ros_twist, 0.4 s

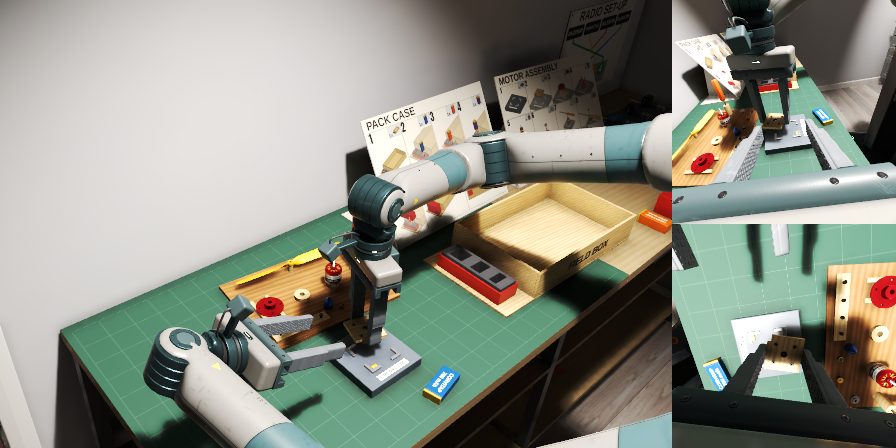R 565 -132 70, -1 -1 -100, 67 -74 0, 57. L 610 -9 137, -49 -79 -37, -85 53 0, 70. Base. Camera 392 681 835, 23 -80 -56, -95 -31 5

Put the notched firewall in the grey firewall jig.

right_twist: {linear: {x: -0.042, y: 0.026, z: -0.009}, angular: {x: 0.00, y: -0.01, z: 0.53}}
right_gripper: {position: 0.052}
left_twist: {linear: {x: 0.000, y: 0.000, z: 0.000}, angular: {x: 0.00, y: 0.00, z: 0.00}}
left_gripper: {position: 0.070}
cmd_vel: {linear: {x: 0.000, y: 0.000}, angular: {z: 0.000}}
